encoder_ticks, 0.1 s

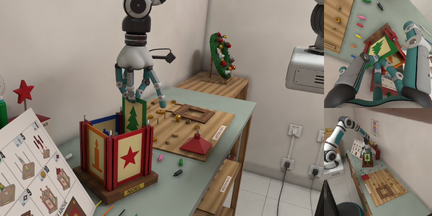R joints -34 42 89 1 49 -34, 553 339 248, -1 1 -100, 39 92 1, 0, tips 0 -7 145, 89 -29 145, 5 7 146, -6 7 146, -97 -32 142. Torso joints 830. Base. Camera 155 1086 526, 36 -87 -34, -91 -40 6
1661,2523,3060,2064,2609,1662,0,0,-7,145,89,-29,145,5,7,146,-6,7,146,-97,-32,142,830,0,0,2048

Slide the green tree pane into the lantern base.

1662,2563,3063,2067,2561,1658,14,-1,17,126,89,-29,145,-9,-11,129,8,-9,132,-100,-33,140,830,0,0,2048
